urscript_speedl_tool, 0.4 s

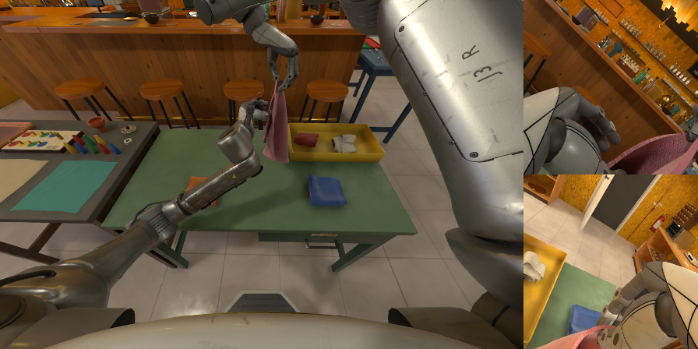R 61 228 546, 7 100 -2, 95 -7 -30, 0, tips 17 43 134, 25 58 135, 6 58 135, -11 53 132. L 23 322 569, 78 18 61, 61 1 -79, 30, tips 15 -28 134, 24 -73 135, 6 -74 135, -11 -74 131. Base. Head 0 50. Camera 1415, 0 77 64, 100 0 0

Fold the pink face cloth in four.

speedl(in_tool([0.000, 0.000, 0.000, 0.00, 0.00, 0.00]), a=5) # right
rq_move(255) # right
set_thumb([0.000, 0.000, 0.000]) # right
set_index([0.000, 0.000, 0.000]) # right
set_middle([0.000, 0.000, 0.000]) # right
set_ring([0.000, 0.000, 0.000]) # right
speedl(in_tool([-0.039, -0.001, -0.002, 0.11, 0.02, -0.03]), a=5) # left
rq_move(183) # left
set_thumb([0.000, 0.000, 0.000]) # left
set_index([0.000, 0.000, 0.000]) # left
set_middle([0.000, 0.000, 0.000]) # left
set_ring([0.000, 0.000, 0.000]) # left
set_base([0.000, 0.000, 0.000])
set_head([0.00, 0.00])
